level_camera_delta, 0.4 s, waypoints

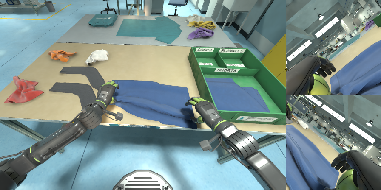R 223 478 302, -18 83 53, -25 -56 79, 53, tips 14 13 124, 21 81 125, 4 81 125, -13 82 122, -28 84 110. L -146 490 419, 10 79 61, -15 62 -77, 54, tips 15 -13 125, 21 -81 125, 4 -81 125, -12 -82 121, -28 -84 110. Base. Head 0 50. Camera 1354, 0 77 64, 100 0 0

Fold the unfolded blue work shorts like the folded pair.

R506475468493490497506t500497500i500503500m500503500r500503500l501502500 L482471455488504502505t500503500i500497500m500498500r500497500l501498500 B500500500 E500500
